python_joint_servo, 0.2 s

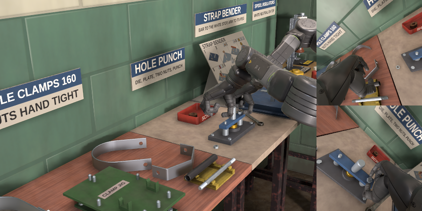R joints 127 32 -116 114 -110 70 -87, 520 -109 59, 0 -1 -100, 99 -13 0, 12, tips 18 27 106, 17 66 108, 6 43 68, -9 40 61, -22 40 55. L joints 128 48 -102 109 79 -75 62, 536 190 152, 0 0 -100, -100 0 0, 14, tips 18 -26 106, 17 -67 107, 6 -44 75, -10 -40 66, -21 -39 60. Torso joints 191. Base. Camera 247 1334 606, 37 -87 -33, -92 -38 -4
right.servo_j([2.217, 0.560, -2.024, 1.982, -1.928, 1.229, -1.516])
right.gripper.move(0.012)
right.move_thumb(0.018, 0.027, 0.106)
right.move_index(0.017, 0.066, 0.108)
right.move_middle(0.006, 0.043, 0.068)
right.move_ring(-0.009, 0.040, 0.061)
right.move_little(-0.022, 0.040, 0.055)
left.servo_j([2.226, 0.844, -1.774, 1.899, 1.377, -1.306, 1.090])
left.gripper.move(0.014)
left.move_thumb(0.018, -0.026, 0.106)
left.move_index(0.017, -0.067, 0.107)
left.move_middle(0.006, -0.044, 0.075)
left.move_ring(-0.010, -0.040, 0.066)
left.move_little(-0.021, -0.039, 0.060)
torso.move(0.191)
base.move(0.000, 0.000, 0.000)

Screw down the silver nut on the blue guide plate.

right.servo_j([2.195, 0.695, -2.019, 1.975, -1.875, 0.942, -2.045])
right.gripper.move(0.013)
right.move_thumb(0.018, 0.027, 0.107)
right.move_middle(0.007, 0.044, 0.073)
right.move_ring(-0.009, 0.040, 0.064)
right.move_little(-0.022, 0.040, 0.056)
left.move_thumb(0.017, -0.026, 0.106)
left.move_middle(0.006, -0.043, 0.074)
left.move_ring(-0.010, -0.040, 0.065)
